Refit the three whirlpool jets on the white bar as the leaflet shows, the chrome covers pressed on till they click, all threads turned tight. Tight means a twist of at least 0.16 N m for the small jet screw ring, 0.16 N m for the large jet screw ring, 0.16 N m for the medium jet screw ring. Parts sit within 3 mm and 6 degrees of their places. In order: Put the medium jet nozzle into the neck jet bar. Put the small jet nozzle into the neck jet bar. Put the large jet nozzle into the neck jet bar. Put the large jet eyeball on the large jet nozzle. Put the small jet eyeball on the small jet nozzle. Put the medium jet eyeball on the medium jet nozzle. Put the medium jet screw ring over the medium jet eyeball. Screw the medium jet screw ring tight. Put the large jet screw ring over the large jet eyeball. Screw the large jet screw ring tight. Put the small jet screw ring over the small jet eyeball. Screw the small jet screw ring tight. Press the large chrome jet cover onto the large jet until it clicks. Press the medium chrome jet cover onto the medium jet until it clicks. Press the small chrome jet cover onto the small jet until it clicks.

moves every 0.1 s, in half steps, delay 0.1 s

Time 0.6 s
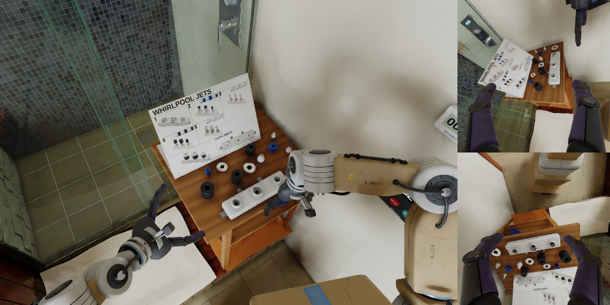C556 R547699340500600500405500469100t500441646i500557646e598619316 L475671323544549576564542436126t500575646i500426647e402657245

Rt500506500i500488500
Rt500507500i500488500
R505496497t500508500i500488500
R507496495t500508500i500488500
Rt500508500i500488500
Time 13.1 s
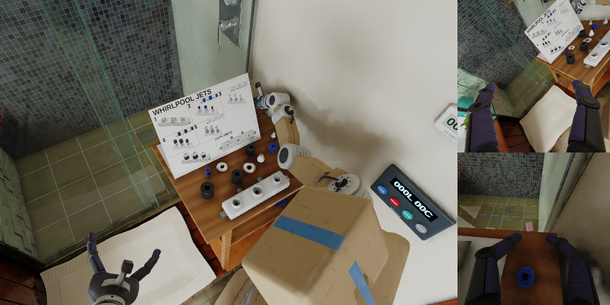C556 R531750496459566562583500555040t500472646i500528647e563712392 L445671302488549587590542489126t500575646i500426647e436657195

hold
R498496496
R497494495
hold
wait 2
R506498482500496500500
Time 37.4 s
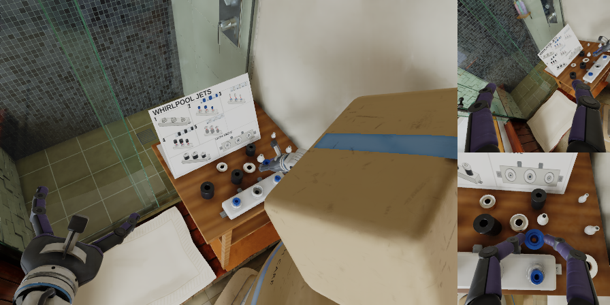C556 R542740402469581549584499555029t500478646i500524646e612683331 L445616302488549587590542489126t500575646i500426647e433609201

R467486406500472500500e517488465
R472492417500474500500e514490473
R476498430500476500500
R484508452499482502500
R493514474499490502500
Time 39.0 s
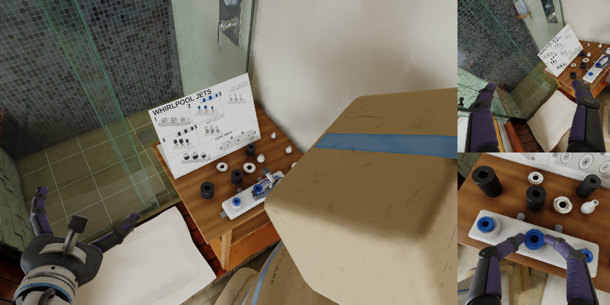C556 R534746379457581539567500574029t500478646i500524646e616680323 L445617301488549587590542489126t500575646i500426647e433609201

hold
hold
Rt500506499i500491498
R503500500500498500500t500499500i500499500
Rt500498500i500502500
R502496501500500500500t500496500i500504500
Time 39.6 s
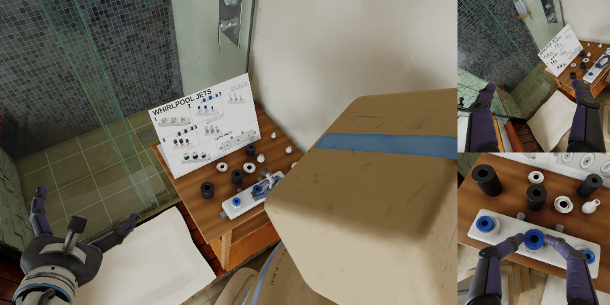C556 R534746378457581539567500574032t500476646i500525647e616680323 L445617301488549587590542489126t500575646i500426647e433609201

R502478504t500493500i500506500
R504462511500504500500i500506500
R509464540500514500500i500503500
R513474571500524500500t500499500
R515490591500528500500
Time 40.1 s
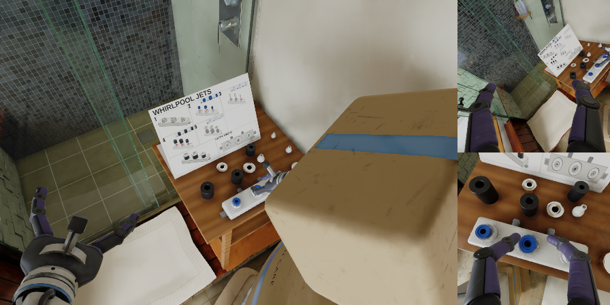C556 R535740387461581543574500568045t500469646i500531647e614681325 L445616301488549587590542489126t500575646i500426647e433609201

R518504600500530500500
R518510606500528500500e460520550
R518510606500526500500e459516555
R517512592500520500500e462512549
R515514575500516500500e467508542
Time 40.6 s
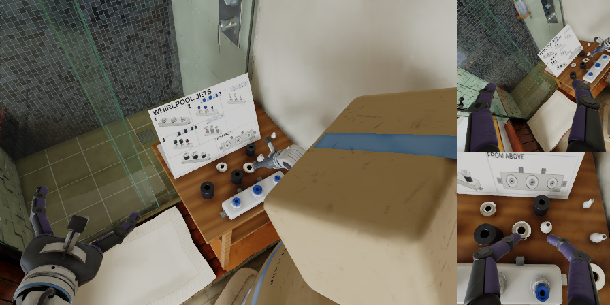C556 R539743413472582550587500549045t500469646i500531647e605685336 L445616302488549587590542489126t500575646i500426647e433609201

R512516553500510500500
R508514529500506500500
R506510512
hold
hold
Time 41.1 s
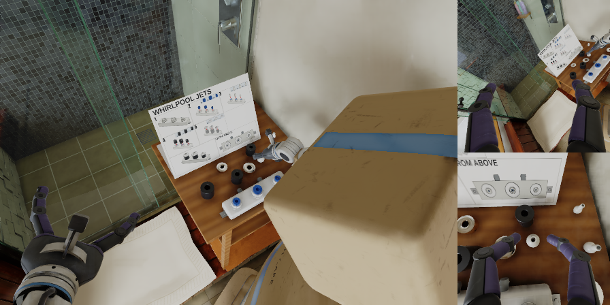C556 R541746421474582551590500545045t500469646i500531647e601686341 L445616302488549587590542489126t500575646i500426647e433609201

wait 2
R500510497t500506500i500495500
R498522496
R498526496i500495500
R500520497t500506500i500495500
R501510498t500505500i500495500
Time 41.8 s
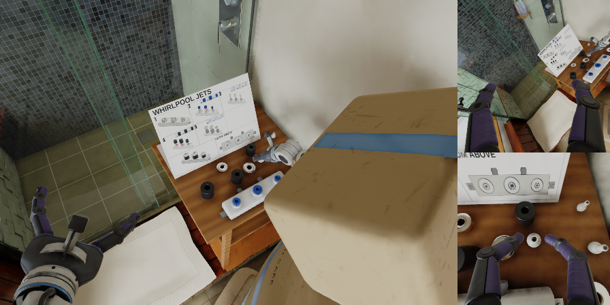C556 R540751420474582551590500545034t500475646i500526646e600686341 L445617302488549587590542489126t500575646i500426647e433609201

Rt500506500i500495500
Rt500506500i500495500
R501498498t500505500i500495500
Rt500505500i500495500
Rt500505500i500495500
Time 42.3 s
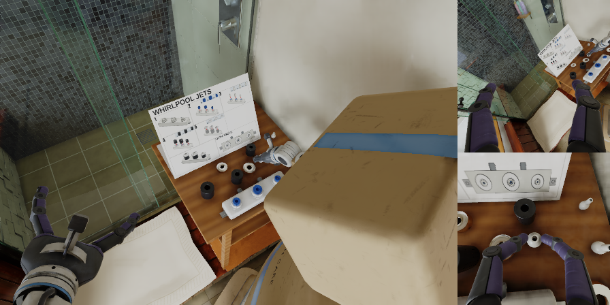C556 R540752420474582551590500545018t500484646i500519646e600686341 L445616302488549587590542489126t500575646i500426647e433609201

Rt500505500i500495500
Rt500506500i500495500
Rt500503499i500496499
R501494498t500506497i500490496
R502478494t500510494i500484492
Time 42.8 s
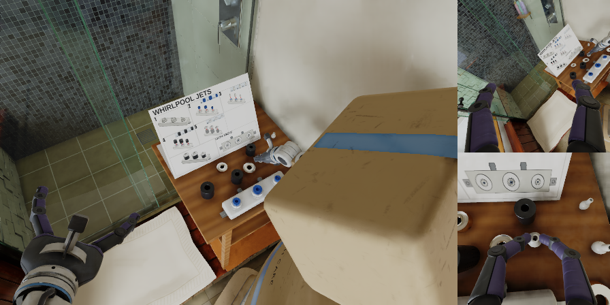C556 R540752420474582551590500545011t500488647i500516647e600686341 L445617302488549587590542489126t500575646i500426647e433609201

R500460484500498500500i500483493
R496448456500492500500t500512495
R491446427500486500500e536492467
R489452405500480500500e545488462
R488462396500476500500i500483493e544484461
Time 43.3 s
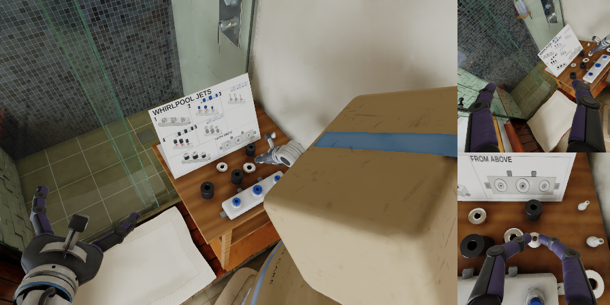C556 R539742412472582550587500549009t500489646i500515646e605686336 L445617302488549587590542489126t500575646i500426647e433609201

R486466395500474500500e541482461
R486468398500472500500e538480464
R487476406500472500500e534482470
R491486421500476500500e524484476
R494498447499482502500e515490484
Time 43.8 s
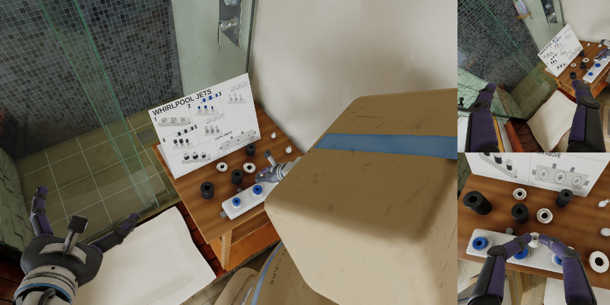C556 R535734386462582543574499568009t500489646i500515646e616681326 L445617301488549587590542489126t500575646i500426647e433609201

R498508470499490502500e506494492
R500510487e501498498
R501504496500498500500e499500502
Re499502502
hold
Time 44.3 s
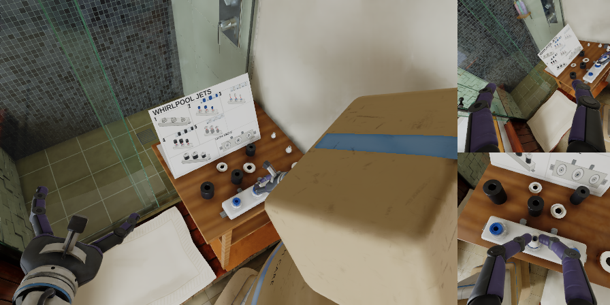C556 R533735378458582539567500574009t500489646i500515646e618679324 L445617302488549587590542489126t500575646i500426647e433609201

R503498500
R503506500
R503512500
R503510500
hold
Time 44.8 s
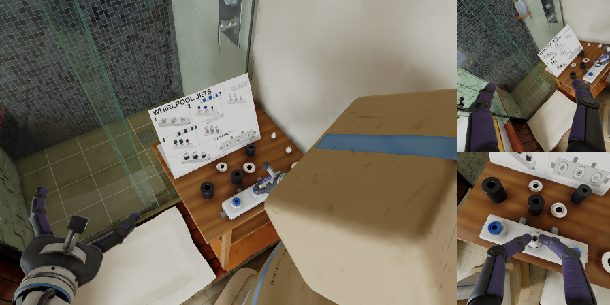C556 R534737378458582539567500574009t500489646i500515646e618679324 L445617301488549587590542489126t500575646i500426647e433609201

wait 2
Rt500505498i500491497
Rt500499500i500499500
Rt500498500i500502500
R502494501t500496500i500504500
R503480505500502500500t500490500i500509500
R506464512500504500500t500490500i500509500
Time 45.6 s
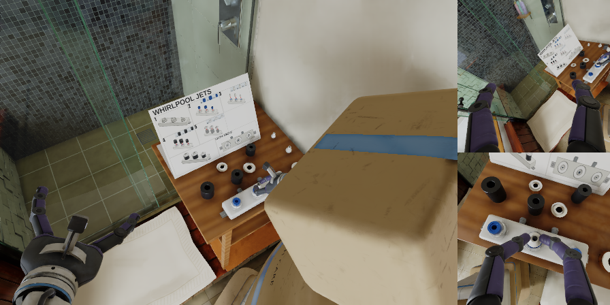C556 R534736379458582539568500574019t500484646i500519647e618679324 L445617301488549587590542489126t500575646i500426647e433609201

R514466537500514500500t500493500i500504500
R524482567500526500500
R529500592502534501500
R532512604502534501500i500499500e473516535
R534520606502532501500e472514539
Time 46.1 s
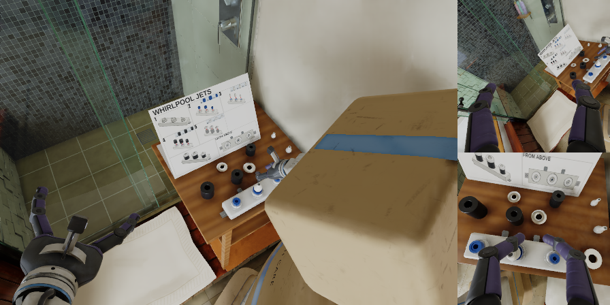C556 R539733396467582547582500558030t500477646i500523647e614682329 L445617301488549587590542489126t500575646i500426647e433609201

R535520604502530501500e468514541
R534520603502526501500e465514541
R534520606502524501500e463514547
R534520603503522500500e465510551
R535518604503522500500e464504558
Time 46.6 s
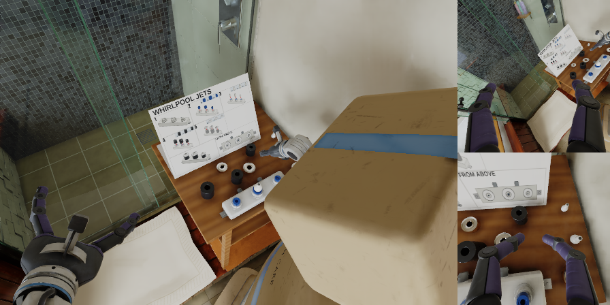C556 R548739424478581555593500537030t500477646i500523647e605685340 L445617302488549587590542489126t500575646i500426647e433609201

R535518604503520500500e465500564
R534520603502516501500e468496566
R531520590503512500500e470492563
R526520577503510500500e473488557
R519520550503508500500
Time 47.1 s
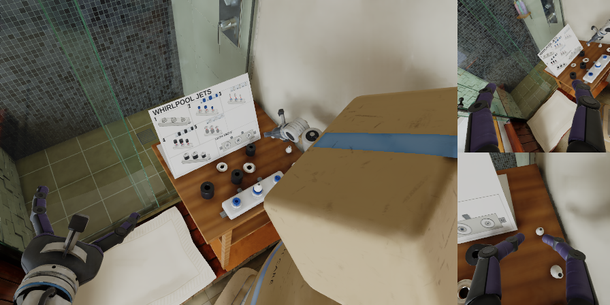C556 R556745449486580558597500524030t500477646i500523647e597684356 L445616302488549587590542489126t500575646i500426647e433609201

R512518527
R505510509
hold
hold
hold
hold
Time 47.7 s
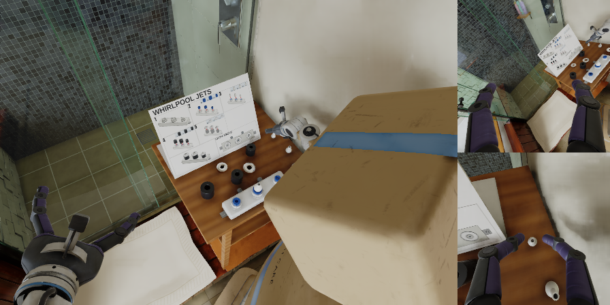C556 R557748453487580559598500522030t500477646i500523647e595683359 L445616302488549587590542489126t500575646i500426647e433609201

hold
R500498497
hold
R500496497
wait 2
R500510497t500506500i500495500
R497524498
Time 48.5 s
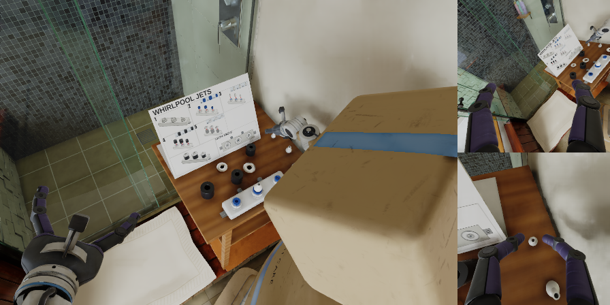C556 R557748452487580559598500522030t500477646i500523647e595683359 L445617302488549587590542489126t500575646i500426647e433609201

R497526498t500506500i500495500
R500520497t500506500i500495500
Rt500506500i500495500
R502502497t500506500i500495500
Rt500506500i500495500
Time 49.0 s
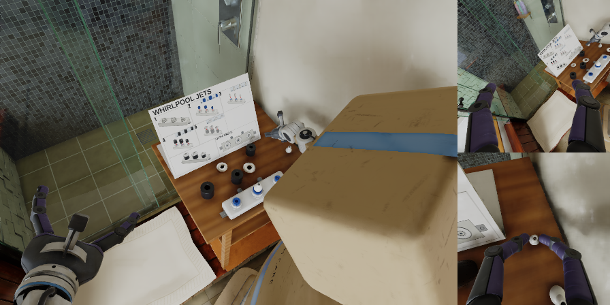C556 R556754452487580559597500522012t500487646i500515647e592683360 L445617302488549587590542489126t500575646i500426647e433609201

Rt500506500i500495500
Rt500502499i500498499
R500494497t500505497i500492496
R499482492t500508495i500485493
R500468480t500511495i500483492
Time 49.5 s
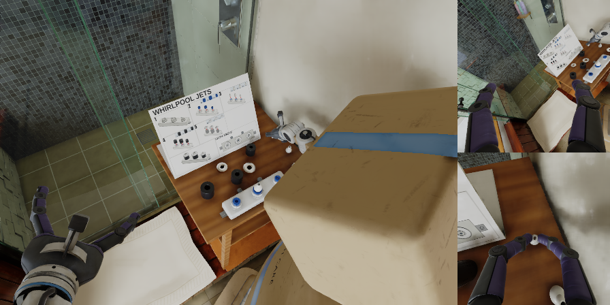C556 R556754452487580559597500522006t500490646i500513647e592683360 L445616302488549587590542489126t500575646i500426647e433609201

R500460452500496500500i500484493
R500462426500494500500e541510441
R499466405500494500500e549506429
R498470399500492500500e547502427
R496472398500490500500e544496428
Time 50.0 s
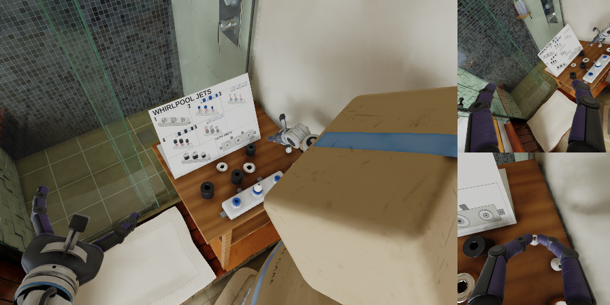C556 R555745435485580558597500526004t500491646i500512646e603685344 L445616302488549587590542489126t500575646i500426647e433609201

R495474399500490500500e542492431
R496474398500490500500e543486432
R499476398500488500500e544482435
R498476399500486500500e540478437
R498476402499486502500
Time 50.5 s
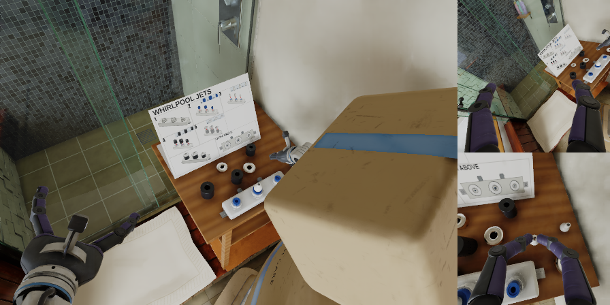C556 R554738410479580557594500535004t500491646i500512646e614681326 L445617302488549587590542489126t500575646i500426647e433609201

R498482412499486502500
R499492428500486500500
R499504453500490500500
R500512474502494501500
hold
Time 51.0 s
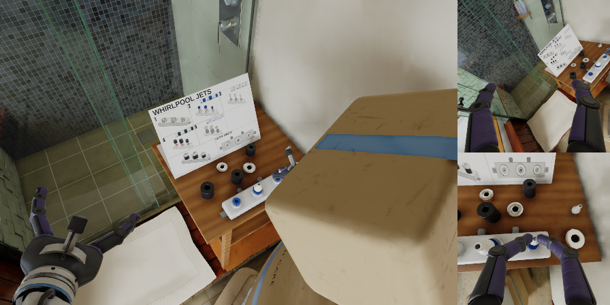C556 R553736391473580554589500545004t500491646i500512646e619677316 L445617301488549587590542489126t500575646i500426647e433609201

R502502497
hold
hold
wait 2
R504500501
hold
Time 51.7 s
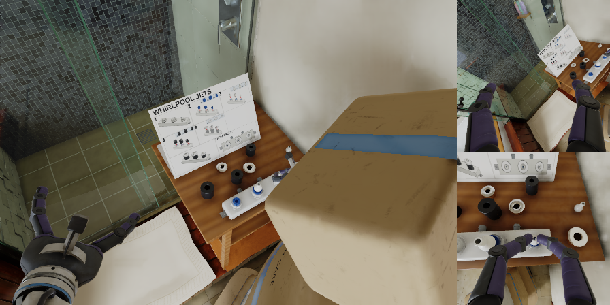C556 R553737391472579554589500546004t500491646i500512646e619676315 L445617301488549587590542489126t500575646i500426647e433609201

hold
hold
R503506500
R503512500
R502510501
hold
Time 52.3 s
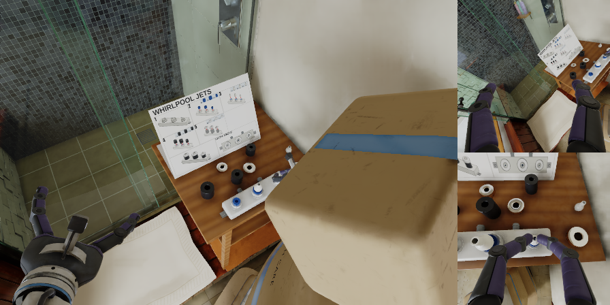C556 R554739391472579554589500546004t500491646i500512646e619677316 L445617301488549587590542489126t500575646i500426647e433609201

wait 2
Rt500505498i500492497
Rt500501500i500499500
Rt500498500i500502500
R503494500t500496500i500504500
R505478504498502499500t500487500i500510500
R507464513498506499500t500486500i500512500
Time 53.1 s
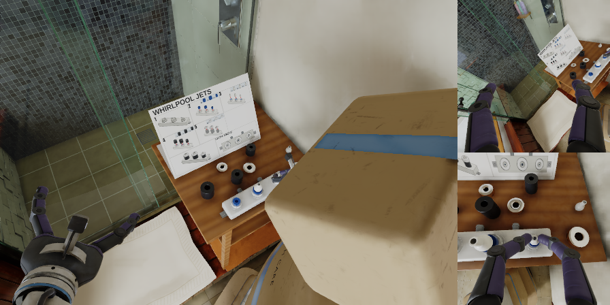C556 R554738391473580554589500545014t500486646i500517646e619677316 L445617301488549587590542489126t500575646i500426647e433609201

R519470540498516499500t500490500i500507500
R531488570500524500500e488516541
R539510592498528499500
R544522603497526500500
R547528606497524500500
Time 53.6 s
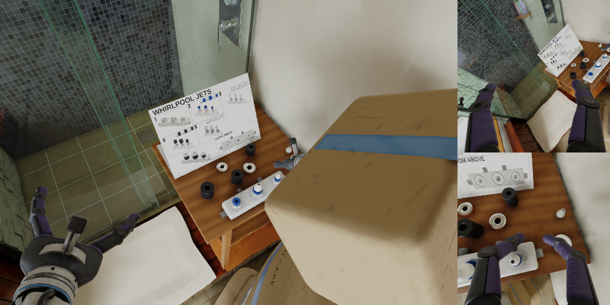C556 R561737409484581557596500528032t500476646i500524647e616681326 L445617302488549587590542489126t500575646i500426647e433609201

R546530603497522500500
R541528593498518499500e470514563
R536528577498514499500e474508559
R525524553498510499500e482504542
R515520530
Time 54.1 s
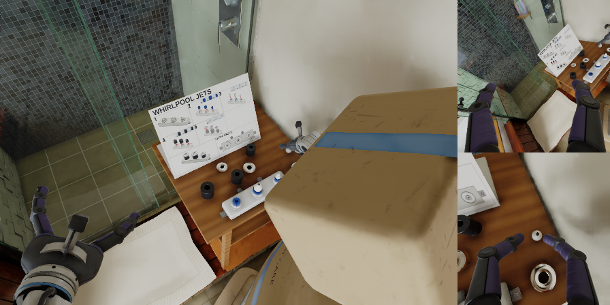C556 R571745431492582557599500513032t500476646i500524647e608684340 L445616302488549587590542489126t500575646i500426647e433609201

R507512511500502500500
hold
hold
hold
hold
hold
